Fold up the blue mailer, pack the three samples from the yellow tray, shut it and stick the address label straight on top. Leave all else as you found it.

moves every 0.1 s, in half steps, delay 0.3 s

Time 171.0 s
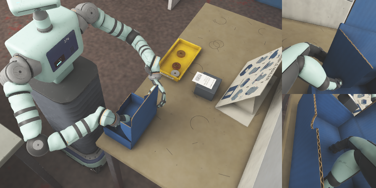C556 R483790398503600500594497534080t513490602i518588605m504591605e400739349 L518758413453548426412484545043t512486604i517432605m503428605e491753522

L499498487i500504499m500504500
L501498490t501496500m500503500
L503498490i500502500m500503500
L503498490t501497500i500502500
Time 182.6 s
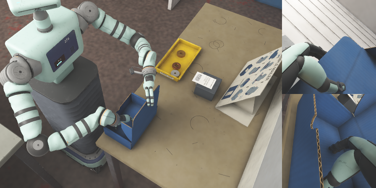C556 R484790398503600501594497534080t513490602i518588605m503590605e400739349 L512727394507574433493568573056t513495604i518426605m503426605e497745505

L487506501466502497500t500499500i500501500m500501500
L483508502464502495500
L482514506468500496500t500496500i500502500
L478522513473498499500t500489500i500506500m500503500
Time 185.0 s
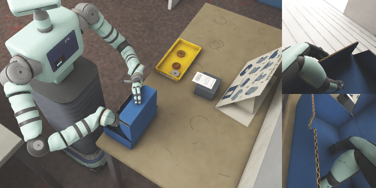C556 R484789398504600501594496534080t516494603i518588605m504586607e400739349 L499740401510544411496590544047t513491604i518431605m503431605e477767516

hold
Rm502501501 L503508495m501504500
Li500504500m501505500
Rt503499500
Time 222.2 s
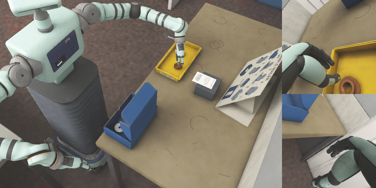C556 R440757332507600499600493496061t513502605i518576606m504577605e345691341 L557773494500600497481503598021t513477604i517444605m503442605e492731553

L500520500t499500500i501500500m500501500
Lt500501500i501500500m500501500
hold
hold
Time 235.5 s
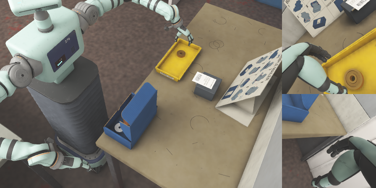C556 R440757332507600499600493496061t513502605i518576606m504577605e345692341 L566764525500600499405500532068t512501605i518421605m504420605e481714571

L503560503500498500500
L505576505
L503566503
L499552502
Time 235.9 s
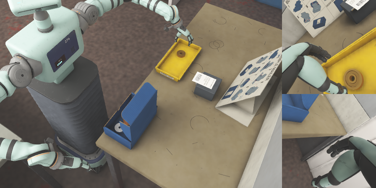C556 R440757332507600499600493496061t513502605i518576606m504577605e345692341 L565765525500600500405500532068t512501605i518421605m504420605e481715571

L498544501
L496540499
L498536499
L498528499
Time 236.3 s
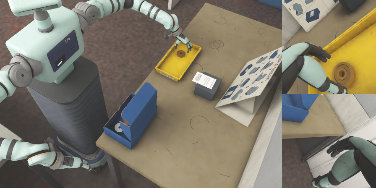C556 R440757332507600499600493496061t513502605i518576606m504577605e345692341 L567781525500600499405500531068t512501605i518421605m504420605e481725568

hold
Lt500497500i500503500m500503501
L498508501t501492500i500508500m500510501
Lt501488500i500512500m500513501
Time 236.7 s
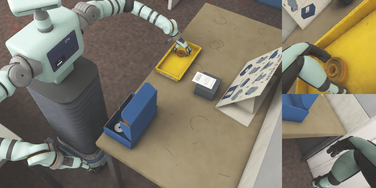C556 R440757332507600499600493496061t513502605i518576606m504577605e345692341 L567789525500600499405501531068t512502605i518421605m503421605e481730567

Lt501487500i500512500
Lt501488500i500510500m501512500
Lt500499500i499500500m501502500
Lt501493500i499504500m500499500
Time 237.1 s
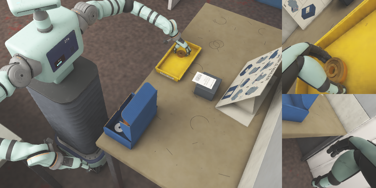C556 R439757331507600500600493496061t513502605i518576606m504577605e345692341 L567789525501600500405501531059t512498604i518428605m503424605e481730567

Lt501486500i499509499m500499500
Lt502482499i499512499m500501500
Lm500502500
Lt502482498i500513498m500504499
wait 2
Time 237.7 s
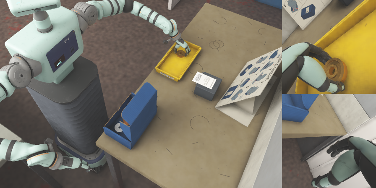C556 R439757331507600500600493496061t513502605i518576606m504577605e345692341 L566788525500600499405501531050t512493605i518431605m503430605e481730567

L501464504
L499420502
L495394497
L485392488500504500500
L464416464500514500500e496454514
L446446440500524500500e493474511
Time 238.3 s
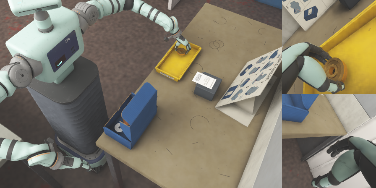C556 R440757332507600499600493496061t513502605i518576606m504577605e345692341 L567781525500600500405500531049t512493604i518431605m503431605e481725568

L437470427500530500500
L434484422500532500500
L432492422499532502500
L430492419498532501500
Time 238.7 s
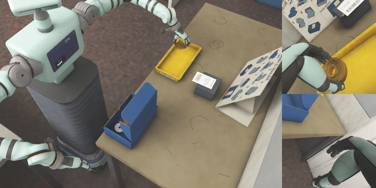C556 R440757332507600499600493496061t513502605i518576606m504577605e345692341 L562765520500600500407500538049t512493604i518431605m503431605e480715572

L430490419498532499500
L428490421500534500500
L428492421499534502500
L430492421499532502500
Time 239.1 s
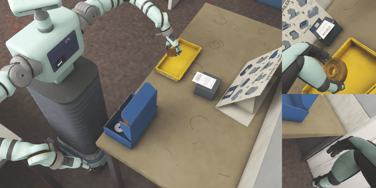C556 R440757332507600499600493496061t513502605i518576606m504577605e345692341 L546763500500600500420500560049t512493604i518431605m503431605e481714572

L430492419499532502500e525534467
L430492419498532501500
L430492421498532499500
L431492424500532500500
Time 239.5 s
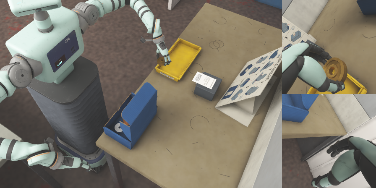C556 R440757332507600499600493496061t513502605i518576606m504577605e345692341 L531762483500600500437500578049t512493604i518431605m503431605e484718568

L431490424500532500500
L432492422499532502500
L432492422499532502500
L431492424498532499500e527534422
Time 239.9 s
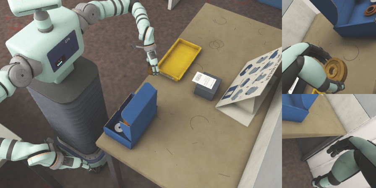C556 R440757332507600499600493496061t513502605i518576606m504577605e345692341 L516761465500600500458500591049t512493604i518431605m503431605e491725558

L431492424498532499500
L436492429498530501500
L460492456499518502500
hold
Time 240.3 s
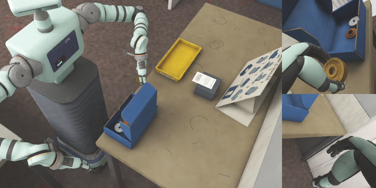C556 R440757332507600499600493496061t513502605i518576606m504577605e345691341 L503761450500600501478500598049t512493604i518431605m503431605e498732543

hold
L500496506498500499500
hold
L499498496
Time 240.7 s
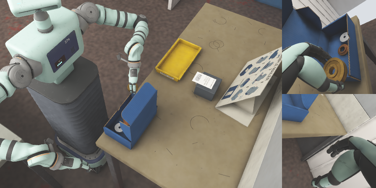C556 R440758331507600500600493496061t513502605i518576606m504577605e345691341 L492760437500600501495499600049t512493604i518431605m503431605e501734531

L500508461500494500500
L503520426500490500500
L508536417500490500500
L509552426498492499500
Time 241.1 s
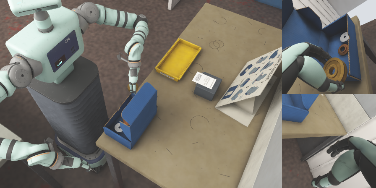C556 R440757332507600499600493496061t513502605i518576606m504577605e345691341 L493760437500600500495500600049t512493604i518431605m503431605e501734531

L510568453498494499500
L513578481e469550485
L509566496
L504548501
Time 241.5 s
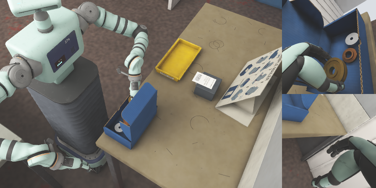C556 R440758331507600500600493496061t513502605i518576606m504577605e345691341 L494767422499600501489499599049t512493604i518431605m503431605e500740515

L501540502
L499536502t501486499i499510499m500502500
L498520501t500495500i500503500m500501500
L499504502t500501500i500499500m500499500
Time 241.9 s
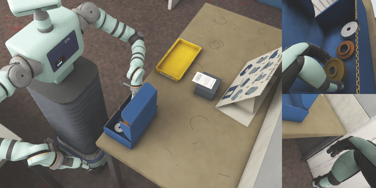C556 R440757332507600499600493496061t513502605i518576606m504577605e345691341 L496783417499600500487500599049t512493604i518431605m503431605e495749513

Lt500501500i500499500m500499500
Lt500502500i500498500m500498500
Lt500502500i500498500m500497500
Lt500504500i500496500m500496500
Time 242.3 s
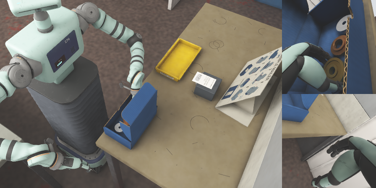C556 R440757331507600500600493496061t513502605i518576606m504577605e345691341 L496789417500600500487500599050t512494604i518430605m503430605e493751514

Lt500503500i500497500
Lt500501500i500497500
Lm500499500
hold
Li499500500
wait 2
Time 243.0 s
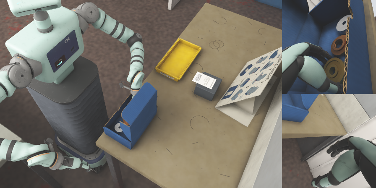C556 R440757331507600500600493496061t513502605i518576606m504577605e345691341 L497789417500600500487500599060t512498604i518425605m503425605e493751514

L497452503t501501500i500498500m500498500
L494408507m500497500
L487396517t500501500
L482402530t500501500i500499500
L485422558t500501500i500499500
L493442581
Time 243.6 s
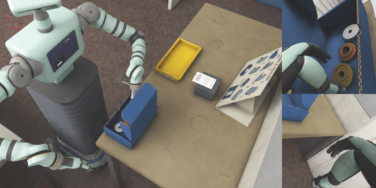C556 R440757331507600500600493496061t513502605i518576606m504577605e345691341 L496777418500600500487500599062t513498604i518423605m503423605e496747514

L510448587498496499500e504466580
L528444580498490499500t500499500m500501500e501462575
L549436557496484501500i500501500
L565430534494478500500t500498500i500502500m500502500
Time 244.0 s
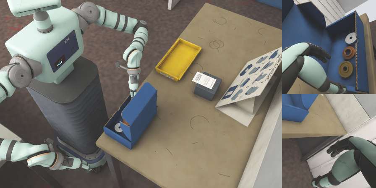C556 R440757331507600500600493496061t513502605i518576606m504577605e345691341 L494761431501600499487501599064t513499604i518422605m503422605e501737523

L572428525494476498500t500495500i500503500
L572426523495476497500t500497500i500502500m500502500
L572426525493476496500t500496500i500502500
L566432526492478498500t499500500
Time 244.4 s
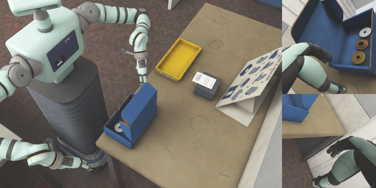C556 R440757332507600499600493496061t513502605i518576606m504577605e345691341 L503749441501600495476505597062t513498604i518423605m503423605e502728536

L539458517t500501500
L513484507498496499500t500501500
hold
hold
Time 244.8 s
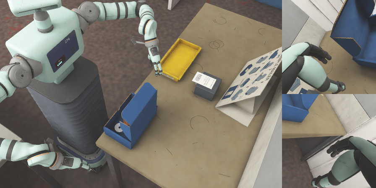C556 R440757331507600500600493496061t513502605i518576606m504577605e345691341 L519734446504600491459510591056t513494604i518425605m503425605e503718541

hold
hold
L498498501
hold
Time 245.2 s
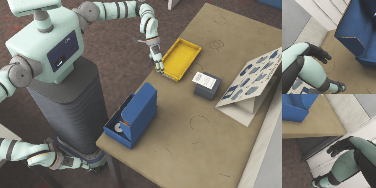C556 R440757331507600500600493496061t513502605i518576606m504577605e345691341 L521733446504599490457511590057t513495604i518426605m503425605e503717541

L498498501
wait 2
B500499501
B501490510
B502476525
B504463539
B505457545
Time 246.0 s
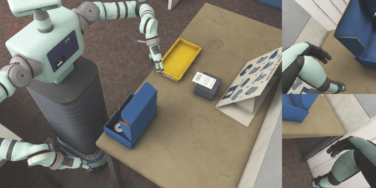C556 R440757332507600499600493496061t513502605i518576606m504577605e345691341 L521733447504599490457511590057t513495604i518426605m503425605e503717541

B504460541
B502471530
B501486514
hold
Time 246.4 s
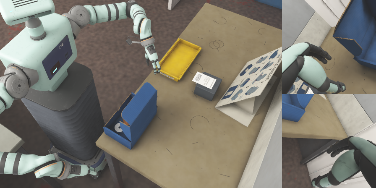C556 R449758322507600501599493508061t513502605i518576606m504577605e352692324 L515732446505599491447511584057t513495604i518426605m503425605e489717538

hold
hold
hold
hold
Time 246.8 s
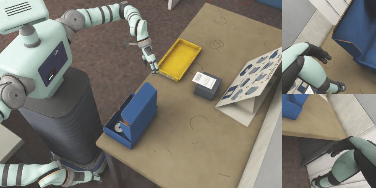C556 R452757320507600501599493512061t513502605i518576606m504577605e357691314 L514733446506599491444511582057t513495604i518426605m503425605e481717537

hold
hold
hold
hold
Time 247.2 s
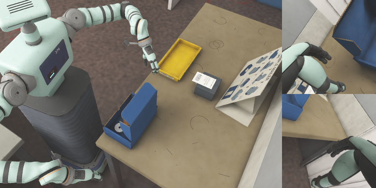C556 R452758320507600501599493511061t513502605i518576606m504577605e357691315 L514733446506599491444511582057t513495604i518426605m503425605e482717537

R513500522506488493500 L483482485507500504500m500501500
R524506535514474487500t500504500i500498500m500498500 L467464462514502510500t500499500
R527508538516470486500t500501500i500499500 L463458453516502510500i500501500
R528506541517470484500t500504500i500496500m500495500 L461458452518502511500
